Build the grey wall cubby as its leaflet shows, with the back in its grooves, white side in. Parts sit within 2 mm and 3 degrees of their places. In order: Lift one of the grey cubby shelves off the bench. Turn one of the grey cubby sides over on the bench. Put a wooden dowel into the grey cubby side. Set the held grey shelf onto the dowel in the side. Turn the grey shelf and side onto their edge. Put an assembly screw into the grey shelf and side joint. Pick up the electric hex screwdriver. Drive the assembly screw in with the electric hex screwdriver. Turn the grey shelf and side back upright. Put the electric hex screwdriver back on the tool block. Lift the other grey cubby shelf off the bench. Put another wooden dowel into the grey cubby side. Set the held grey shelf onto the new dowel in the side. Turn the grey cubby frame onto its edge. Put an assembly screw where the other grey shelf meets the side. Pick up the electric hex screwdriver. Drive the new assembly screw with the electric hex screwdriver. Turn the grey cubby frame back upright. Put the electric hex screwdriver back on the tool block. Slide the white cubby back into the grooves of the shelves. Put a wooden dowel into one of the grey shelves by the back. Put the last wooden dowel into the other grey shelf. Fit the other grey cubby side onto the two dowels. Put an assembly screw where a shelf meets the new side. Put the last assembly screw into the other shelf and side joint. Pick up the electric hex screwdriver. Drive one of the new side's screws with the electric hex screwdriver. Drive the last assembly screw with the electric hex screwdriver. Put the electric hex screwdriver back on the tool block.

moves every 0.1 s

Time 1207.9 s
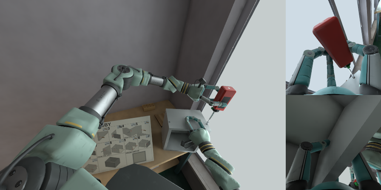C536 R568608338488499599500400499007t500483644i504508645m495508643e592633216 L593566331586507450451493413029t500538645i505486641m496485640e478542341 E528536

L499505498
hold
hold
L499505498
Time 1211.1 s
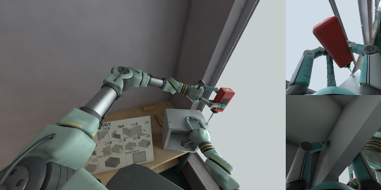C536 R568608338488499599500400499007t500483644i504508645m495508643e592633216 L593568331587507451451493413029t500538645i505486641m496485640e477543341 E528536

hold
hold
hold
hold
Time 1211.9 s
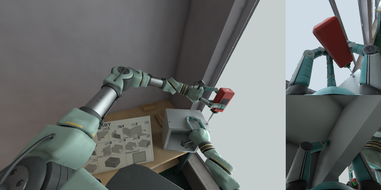C536 R568608338488499599500400499007t500483644i504508645m495508643e592633216 L593569331587507451452493413029t500538645i505486641m496485640e477543341 E528536

hold
hold
hold
hold
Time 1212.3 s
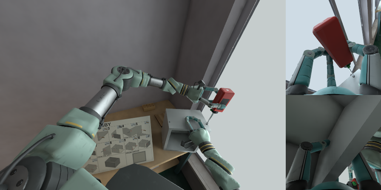C536 R568608338488499599500400499007t500483644i504508645m495508643e592633216 L593569331587507451452493413029t500538645i505486640m496485640e477543341 E528536

hold
hold
hold
hold
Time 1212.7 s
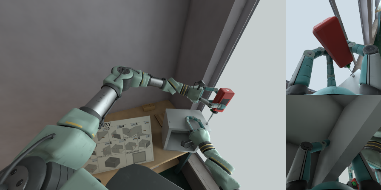C536 R568608338488499599500400499007t500483644i504508645m495508643e592633216 L593569331587507451452493413029t500538645i505486640m496485640e477543341 E528536

hold
hold
hold
hold
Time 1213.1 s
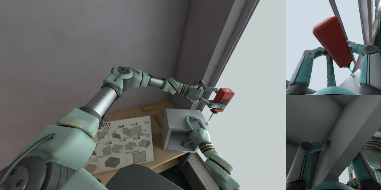C536 R568608338488499599500400499007t500483644i504508645m495508643e592633216 L593569331587507451452493413029t500538645i505486640m496485640e477543341 E528536

hold
hold
L499502498
L499503498
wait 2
L499504497
hold
L499505497
L499505498
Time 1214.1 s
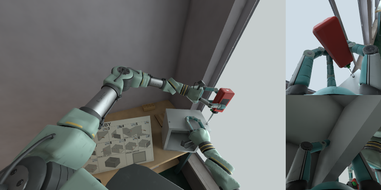C536 R568608338488499599500400499007t500483644i504508645m495508643e592633216 L593569331587507451451493413029t500538645i505486641m496485640e477544341 E528536

hold
hold
L499506498
hold
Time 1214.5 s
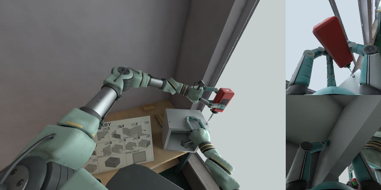C536 R568608338488499599500400499007t500483644i504508645m495508643e592633216 L593569331587507451452493413029t500538645i505486641m496485640e477544341 E528536

hold
hold
L499506498
L499507498
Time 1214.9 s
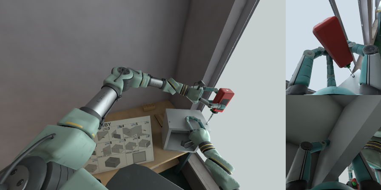C536 R568608338488499599500400499007t500483644i504508645m495508643e592633216 L593569331587507451452493413029t500538645i505486641m496485640e477544341 E528536

hold
hold
hold
L499507497
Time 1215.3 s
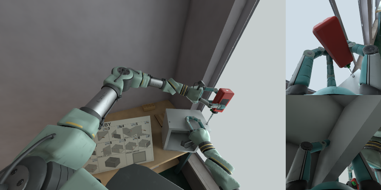C536 R569608338488499599500400499007t500483644i504508645m495508643e592633216 L593569331587507451452493413029t500538645i505486640m496485640e477544341 E528536

hold
L499507497
L499507498
L499508498
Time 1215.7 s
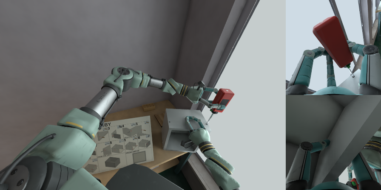C536 R569608338488499599500400499007t500483644i504508645m495508643e592633216 L593570331587507451452493413029t500538645i505486640m496485640e477544341 E528536

hold
hold
hold
hold
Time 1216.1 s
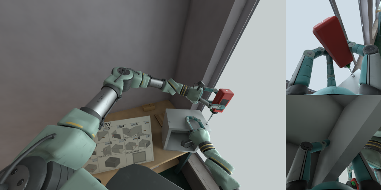C536 R569608338488499599500400499007t500483644i504508645m495508643e592633216 L593570331587507452452493413029t500538645i505486640m496485640e477545341 E528536

L498508497
hold
hold
L499508498
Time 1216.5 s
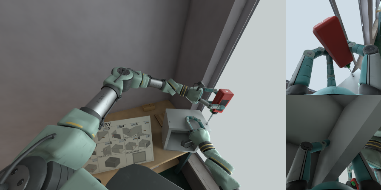C536 R569608338488499599500400499007t500483644i504508645m495508643e592633216 L593570331587507452452493413029t500538645i505486640m496485639e477545342 E528536

hold
hold
hold
L499507497
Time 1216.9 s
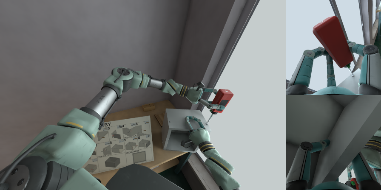C536 R569608338488499599500400499007t500483644i504508645m495508643e592633216 L593570332587507452452493412029t500538645i505486640m496485639e477545342 E528536

L499507497
L499507497
hold
L498507497
